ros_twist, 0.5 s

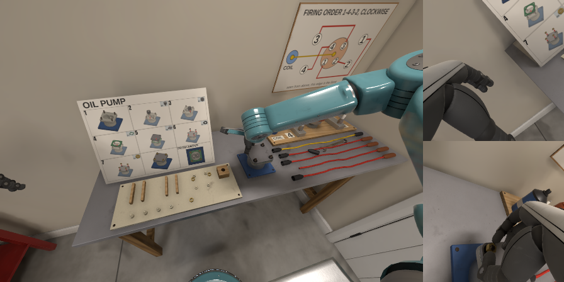R 506 -260 61, -1 0 -100, 74 -67 -1, 9, tips 17 30 107, 18 64 108, 7 44 74. L 398 410 151, 0 0 -100, -100 0 0, 96, tips 15 12 123, 21 -106 124, 4 -106 125. Base. Head -14 44. Camera 170 -20 479, 69 -18 -70, -25 -97 0

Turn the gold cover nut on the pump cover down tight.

right_twist: {linear: {x: 0.003, y: 0.002, z: 0.000}, angular: {x: 0.00, y: 0.00, z: 1.92}}
right_gripper: {position: 0.009}
right_thumb: {thumb_x: 0.000, thumb_y: 0.000, thumb_z: 0.000}
right_index: {index_x: 0.000, index_y: 0.000, index_z: 0.000}
right_middle: {middle_x: 0.000, middle_y: 0.000, middle_z: 0.000}
left_twist: {linear: {x: 0.000, y: 0.000, z: 0.000}, angular: {x: 0.00, y: 0.00, z: 0.00}}
left_gripper: {position: 0.096}
left_thumb: {thumb_x: 0.000, thumb_y: 0.000, thumb_z: 0.000}
left_index: {index_x: 0.000, index_y: 0.000, index_z: 0.000}
left_middle: {middle_x: 0.000, middle_y: 0.000, middle_z: 0.000}
cmd_vel: {linear: {x: 0.000, y: 0.000}, angular: {z: 0.000}}
head: {pan: 0.00, tilt: 0.00}
